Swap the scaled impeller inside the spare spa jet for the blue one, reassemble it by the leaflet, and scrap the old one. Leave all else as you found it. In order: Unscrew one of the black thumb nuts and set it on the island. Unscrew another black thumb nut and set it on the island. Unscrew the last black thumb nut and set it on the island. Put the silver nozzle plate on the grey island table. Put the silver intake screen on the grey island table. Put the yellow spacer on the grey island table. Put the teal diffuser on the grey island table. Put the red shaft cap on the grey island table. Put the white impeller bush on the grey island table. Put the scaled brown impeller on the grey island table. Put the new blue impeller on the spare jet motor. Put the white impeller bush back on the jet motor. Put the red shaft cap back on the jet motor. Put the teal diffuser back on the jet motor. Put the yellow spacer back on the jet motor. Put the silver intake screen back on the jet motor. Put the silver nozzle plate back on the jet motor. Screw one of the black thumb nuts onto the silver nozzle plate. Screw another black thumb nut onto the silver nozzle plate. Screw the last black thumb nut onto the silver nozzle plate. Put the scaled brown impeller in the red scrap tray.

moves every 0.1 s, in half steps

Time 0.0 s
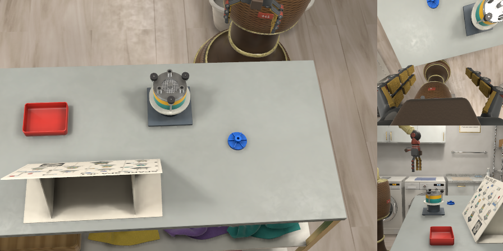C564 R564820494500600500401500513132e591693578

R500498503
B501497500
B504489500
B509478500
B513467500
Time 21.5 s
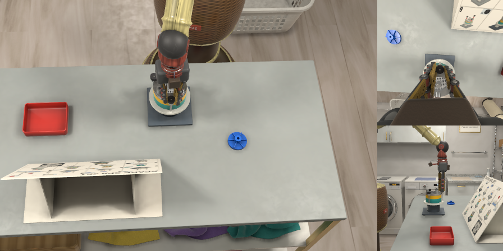C564 R504843440500600500405500469022e518712525

R499494504500382500500
R499494504500380500500
R499494504500380500500
R499494504500382500500
R499494504500382500500
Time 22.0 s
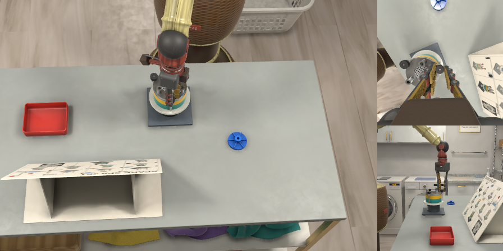C564 R504843439500600500486500401022e518712525

R499494504500380500500
R499494504500380500500
R498494506500380500500
R498494506500382500500
R496494505500390500500
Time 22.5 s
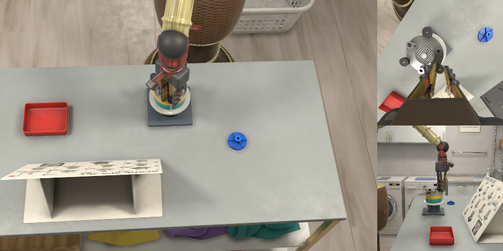C564 R504843439500600500583500444022e518712525

R496494505500430500500
hold
R496494505500496500500
hold
hold
R497496503500500500500
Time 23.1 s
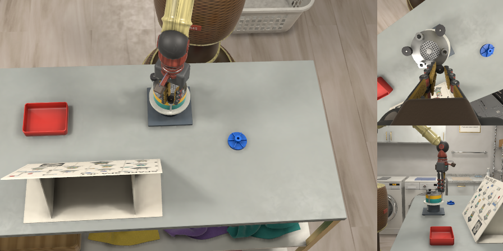C564 R504843439500600500593500462022e518712525

hold
hold
hold
R499498502500500500500
hold
hold
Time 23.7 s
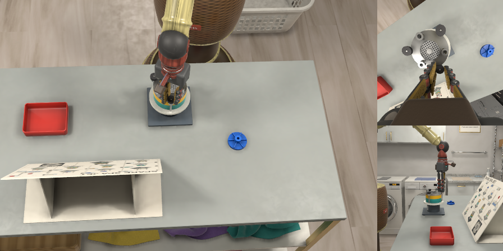C564 R504843439500600500593500463022e518713525

hold
R497496503500500500510
R497496503500502500500
R496494505500504500500
R496494505500504500500
R496494505500510500500
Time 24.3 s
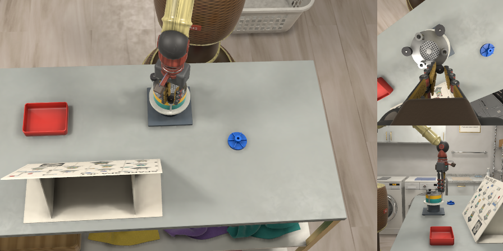C564 R504843439500600500592500461022e518712525

R496494505500550500500
R496494505500596500500
R496494505500616500500
R500496503500620500500
R502498501500620500500
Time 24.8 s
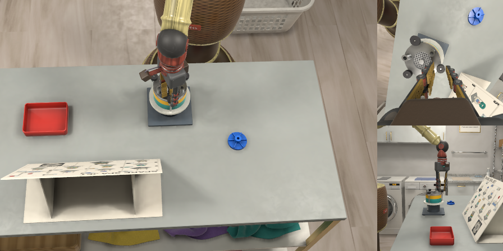C564 R504843440500600500535500406032e518712525

R499498502502618501500
R499498502502618501500
R499498502500618500500
R499498504500618500500
R499496504500620500500
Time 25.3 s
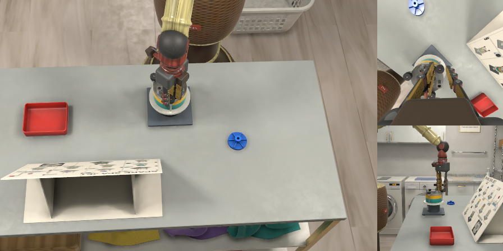C564 R504843440500600500431500427032e518713525

R499496502500620500500
R499496502500618500500
R499496502500618500500
R500496503500618500500
R499498504500618500500
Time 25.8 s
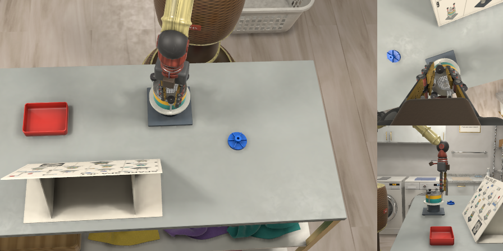C564 R504843440500600500405500531032e518712525

R499498504500620500500
R499496502500620500500
R499496502500618500500
R499496502500618500500
R499498504500618500500
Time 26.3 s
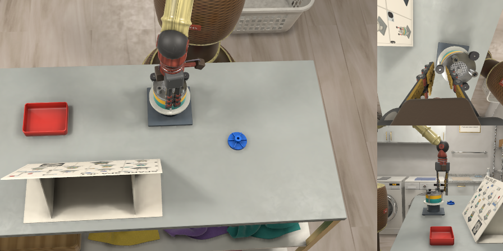C564 R504843440500600500486500599032e518713525

R499496504500618500500
R500496503500620500500
R499496502499620502500
R499498502500618500500
R500498503500618500500
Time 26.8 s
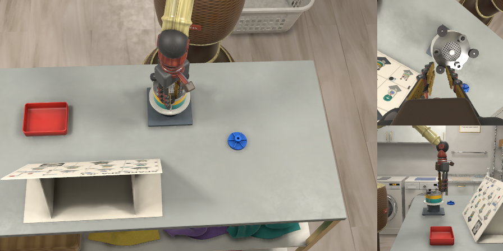C564 R504843440500600500583500555032e518712525

R499496502500610500500
R499496502500568500500
R497496503500524500500
hold
R500498503500500500500
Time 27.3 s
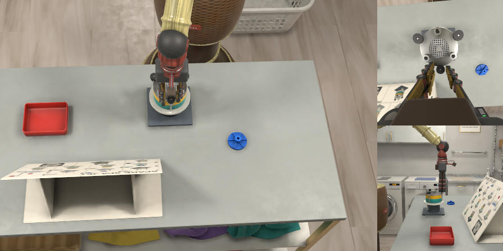C564 R504843440500600500600500505032e518712525

hold
R499496502500500500483
hold
R497496503500498500500
hold
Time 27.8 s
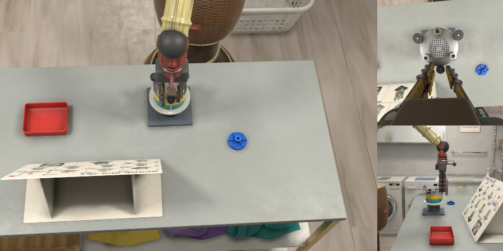C564 R504843440500600500600500506032e518713525

R500498503500490500500
R500498503500450500500
R499496502500406500500
R497496503498386499500
R497496503498382499500
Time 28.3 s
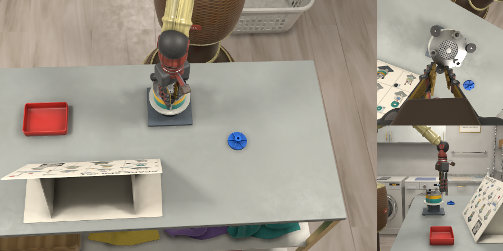C564 R504843440500600500580500560023e518713525

R497496503500380500500
R497496503500380500490
R497498503500382500500
R499498504500382500500
R499498504500380500500
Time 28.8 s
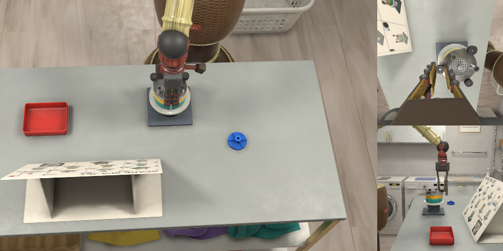C564 R504843440500600500480500598023e519712525

R499498504500380500500
R499498504501382498500
R499498504501382498500
R499498504500382500500
R499498504500380500500
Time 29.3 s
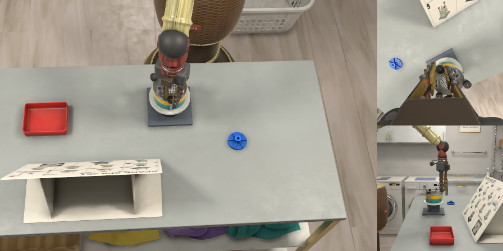C564 R504843439500600500403500525022e519712525

R496498505501380498500
R496498505500382500500
R496498505500382500500
R496498505500382500500
R496498505500382500500
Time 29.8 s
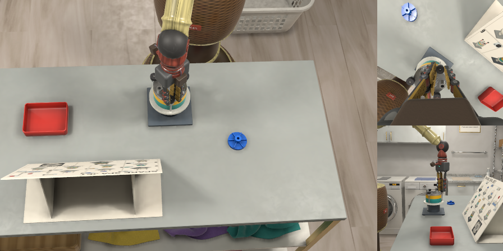C564 R504843440500600500435500424022e518712525

R496498505502380501500
R496498505500380500500
R496498505500382500500
R497498503499382502500
R497498503499380502500
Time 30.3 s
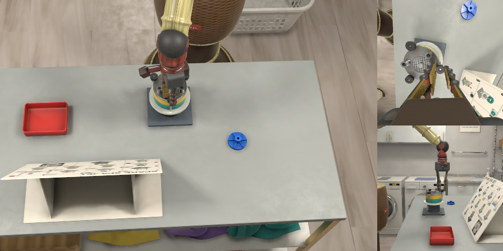C564 R504843440500600500540500408022e518712525

R497498503500380500500
R497498503500390500500
R497494503500432500500
R497490503500476500500
hold
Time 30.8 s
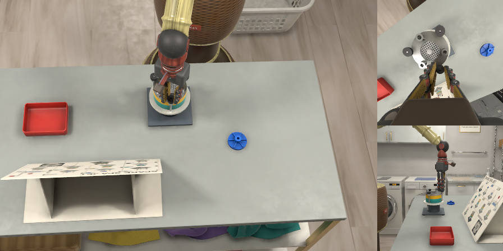C564 R504842440500600500592500461022e518712526

hold
hold
R499484502
R499468502500502500500
R497444503500516500500
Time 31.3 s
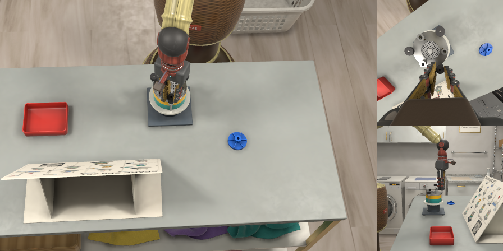C564 R504839440500600500592500461022e519711527

R497428503500536500500
R496428505500558500500
R488440508500574500500
R463462521500580500500
R436480534500580500500
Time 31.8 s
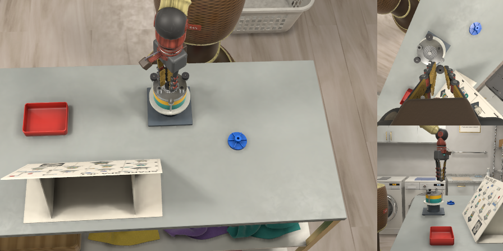C564 R500823442500600500557500418022e519705534

R411502547501580498500
R400520553500582500500
R407548549502582501500
R425578543502580501500
R445602532502580501500
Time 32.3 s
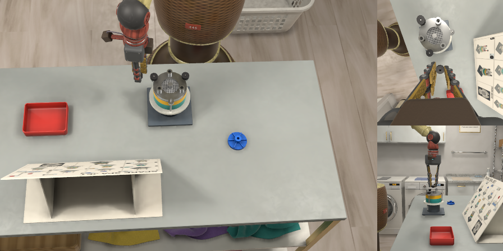C564 R477833454501600500484500401022e509707536

R462612522500582503500
R470616519500582503500
R474614517500580503500
R480604514500580503500
R485592511499580502500
